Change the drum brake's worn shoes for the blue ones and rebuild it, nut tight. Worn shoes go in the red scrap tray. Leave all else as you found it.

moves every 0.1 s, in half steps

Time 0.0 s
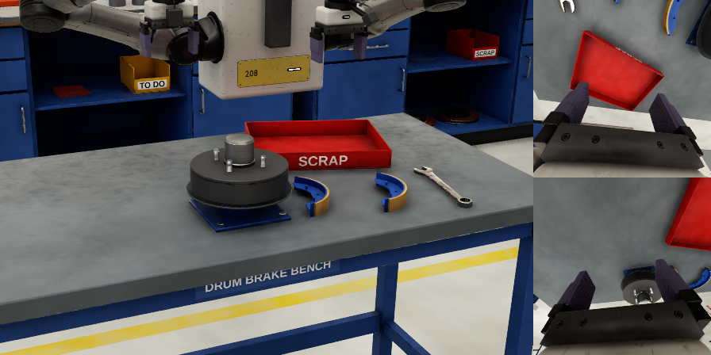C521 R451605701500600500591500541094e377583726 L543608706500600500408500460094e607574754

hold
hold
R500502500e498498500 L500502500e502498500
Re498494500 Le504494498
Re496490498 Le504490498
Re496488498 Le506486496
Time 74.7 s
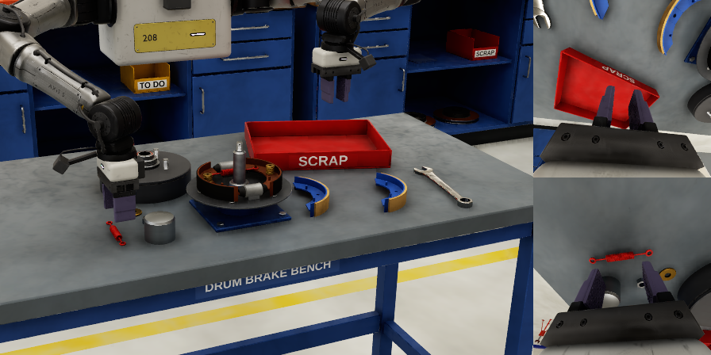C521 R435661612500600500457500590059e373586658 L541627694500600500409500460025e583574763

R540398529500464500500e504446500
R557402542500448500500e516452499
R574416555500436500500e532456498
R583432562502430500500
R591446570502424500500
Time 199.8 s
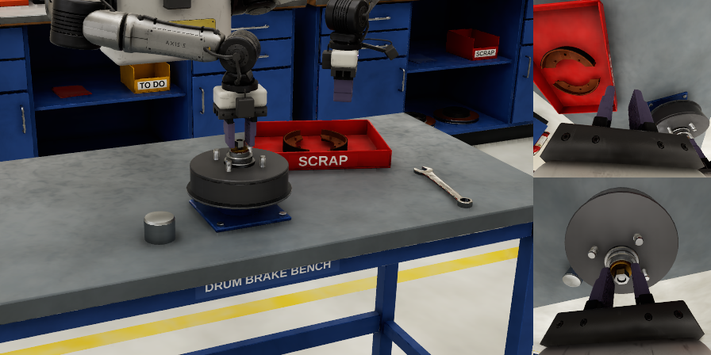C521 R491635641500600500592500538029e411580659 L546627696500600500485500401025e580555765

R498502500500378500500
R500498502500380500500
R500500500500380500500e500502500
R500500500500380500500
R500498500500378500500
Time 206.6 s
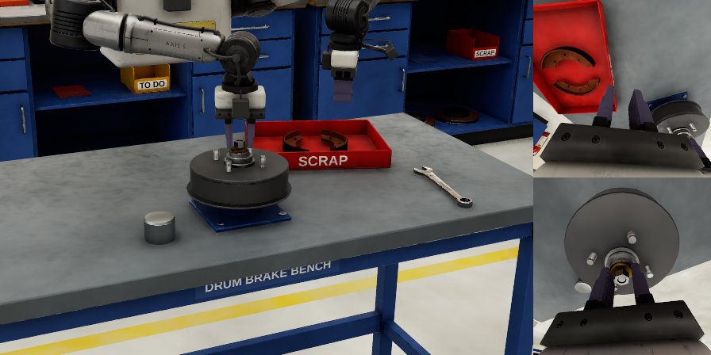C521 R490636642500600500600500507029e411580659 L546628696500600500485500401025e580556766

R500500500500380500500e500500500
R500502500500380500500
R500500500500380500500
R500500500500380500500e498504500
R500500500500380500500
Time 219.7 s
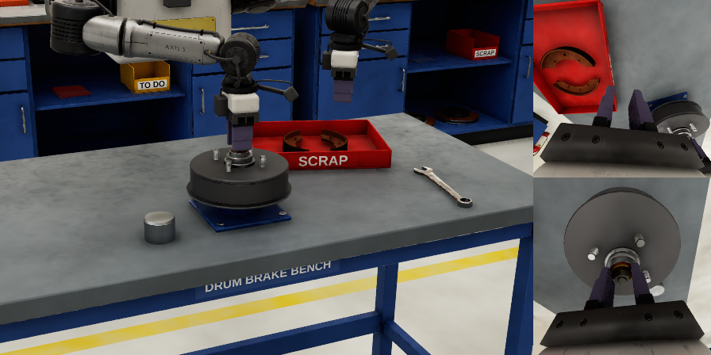C521 R490637642500600500529500404029e411582659 L546628696500600500485500401025e580554765

R500500500500446500500
R500500500500418500500e502500500
R500500500500398500500 Le502508500
R502500500500388500500
R500500500500384500500e500504500
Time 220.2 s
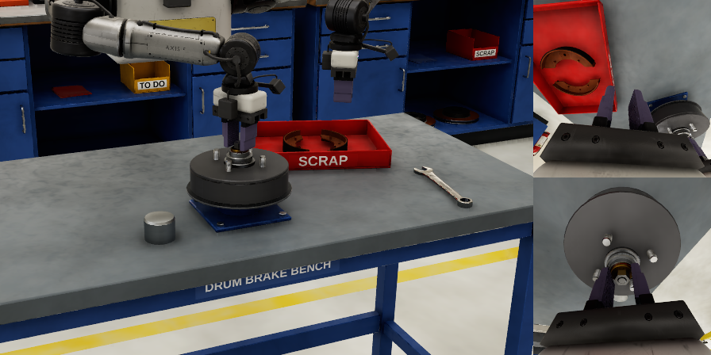C521 R490637642500600500587500451029e411583659 L546628696500600500485500401025e580555765

R500498500500384500500
R500500500500384500500e502500500
R500500500502384500500
R500500500502384500500
R500500500500384500500e500502498
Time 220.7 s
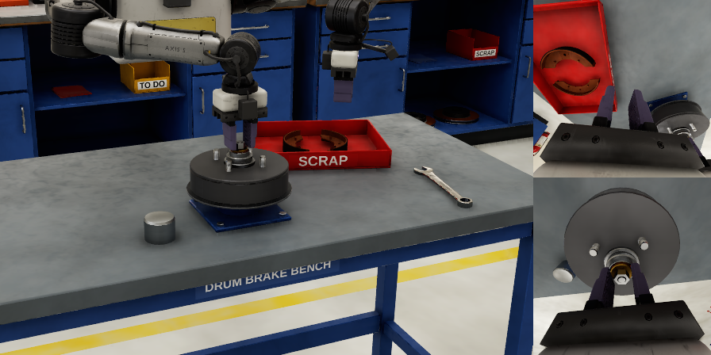C521 R490637642500600500585500552029e411584659 L546628696500600500485500401025e580555765

R500502500500384500500
R500500500500384500500e500498498
R500500500500384500500
R500498500500384500500
R500502500500384500500e500500498
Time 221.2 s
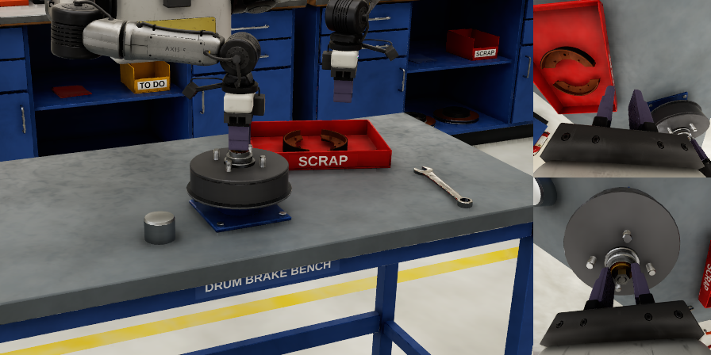C521 R490637642500600500496500600029e411584659 L546628696500600500485500401025e580555765

R500500500500384500500
R500500500500384500500
R500500500500388500500e500498498
R500500500500398500500
R500498500500418500500
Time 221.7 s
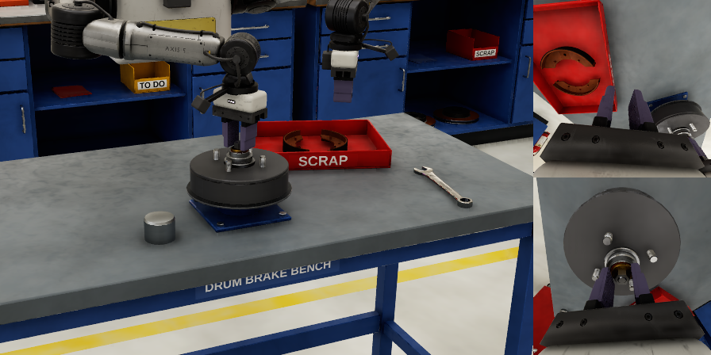C521 R490637642500600500418500557029e411584659 L546628696500600500485500401025e580555765

R500500500500442500471
R500500500500470500500
hold
hold
R500500500500500500500
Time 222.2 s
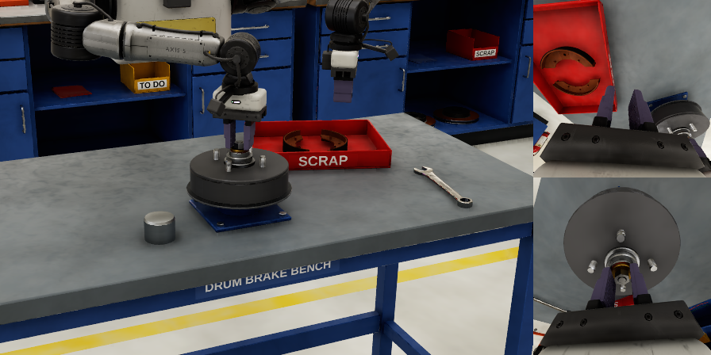C521 R490637642500600500403500524021e411585659 L546628696500600500485500401025e580556765

hold
hold
hold
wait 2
R500500500500526500500
R500500500500556500500e498498500
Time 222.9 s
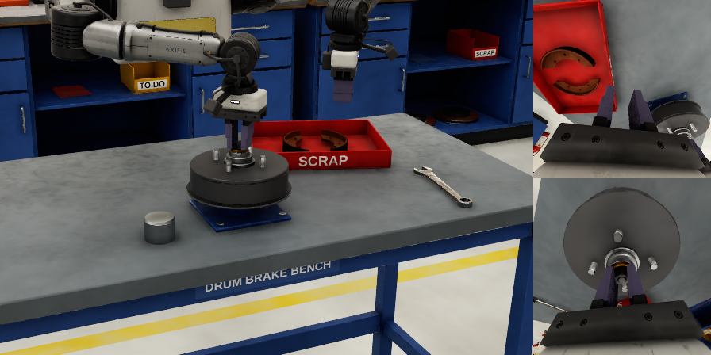C521 R490637642500600500407500536018e411585659 L546628696500600500485500401025e580556765

R500500500500584500500
R500500500500600500500e500494498
R500500500500610500500
R500500500500614500500
R500500500500614500500e500498498
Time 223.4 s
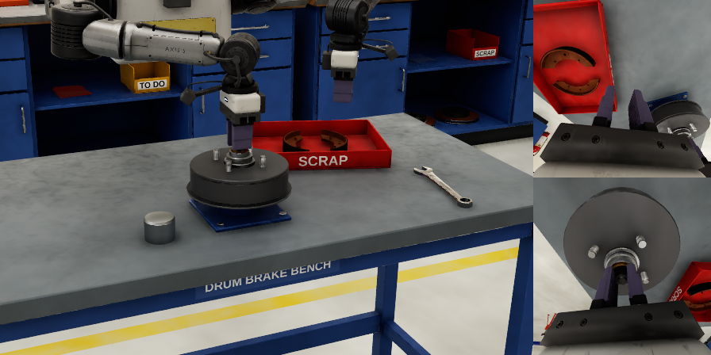C521 R490637642500600500475500597018e411584659 L546628696500600500485500401025e580556765

R500500500500614500500
R500500500500614500500
R500500500500616500500e500498498
R500500500500616500500
R500500500500614500500e502496498
